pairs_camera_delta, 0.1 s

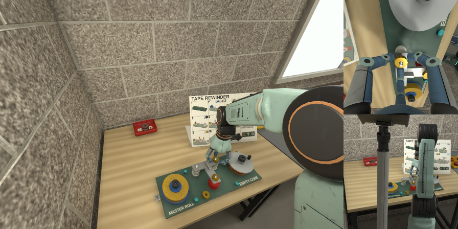R 211 210 643, 0 81 58, -21 57 -80, 34, tips 0 -25 146, 21 12 146, -23 12 147. Base. Camera 619, 0 -81 -58

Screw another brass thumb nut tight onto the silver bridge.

position x=+0 y=+0 z=+0 rotation rx=+0.0 ry=+0.2 rz=+0.1 grip=-1 thumb thumb_x=+0 thumb_y=+2 thumb_z=+0 index index_x=-1 index_y=-1 index_z=+0 middle middle_x=+2 middle_y=-1 middle_z=+0
